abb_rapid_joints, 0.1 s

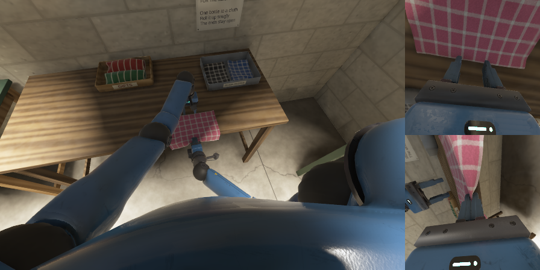R joints -41 -14 100 -57 -44 -22, 480 -45 6, 90 0 -44, -44 0 -90, 5. L joints -25 50 38 0 -88 25, 642 -46 54, 0 -1 -100, 0 100 -1, 49. Torso joints 682. Base. Camera 94 -13 770, 47 -9 -88, -19 -98 0
T_ROB_R: MoveAbsJ [-40.6,-14.0,99.6,-56.8,-44.4,-21.9], vmax, fine, tool0;
T_ROB_R: g_MoveTo 5.2;
T_ROB_L: MoveAbsJ [-24.9,50.4,38.0,0.3,-88.3,24.8], vmax, fine, tool0;
T_ROB_L: g_MoveTo 49.1;
Set_torso [681.9];
Set_base [0.0,0.0,0.0];

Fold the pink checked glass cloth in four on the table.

T_ROB_R: MoveAbsJ [-40.6,-14.1,99.8,-56.7,-44.5,-22.1], vmax, fine, tool0;
T_ROB_R: g_MoveTo 27.8;
Set_base [0.1,0.0,0.0];
